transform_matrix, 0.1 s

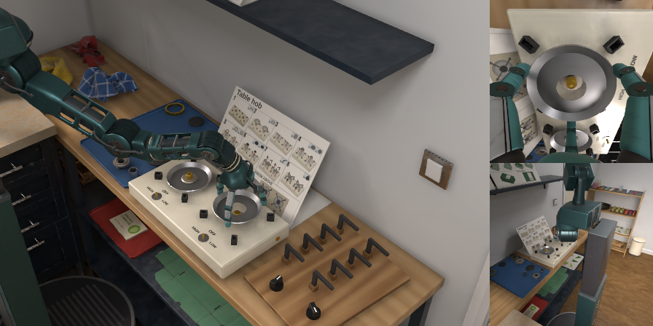R 439 -508 120, 0 0 -100, -87 50 0, 139, tips 0 -78 153, 67 39 153, -67 39 153. Base. Camera -404 -1516 1343, 51 59 -63, 76 -66 0
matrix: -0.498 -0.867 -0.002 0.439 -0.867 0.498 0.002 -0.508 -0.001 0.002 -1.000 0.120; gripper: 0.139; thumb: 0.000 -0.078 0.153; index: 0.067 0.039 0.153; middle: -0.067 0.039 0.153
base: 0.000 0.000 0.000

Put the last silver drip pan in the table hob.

matrix: -0.497 -0.868 -0.001 0.439 -0.868 0.497 0.002 -0.507 -0.001 0.002 -1.000 0.103; gripper: 0.124; thumb: 0.000 -0.069 0.156; index: 0.054 0.029 0.156; middle: -0.054 0.029 0.156
